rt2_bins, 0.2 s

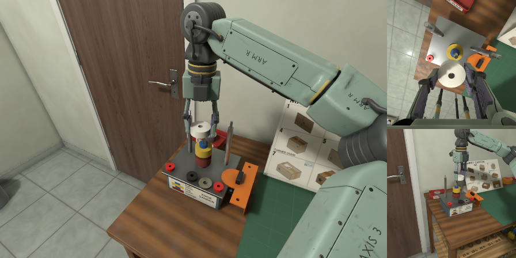R 627 167 257, -1 0 -100, 28 -96 0, 53. Base. Head 22 35. Camera 238 32 544, 76 30 -58, 37 -93 0

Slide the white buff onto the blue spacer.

0 145 127 131 128 128 133 151 128 128 128 128 128
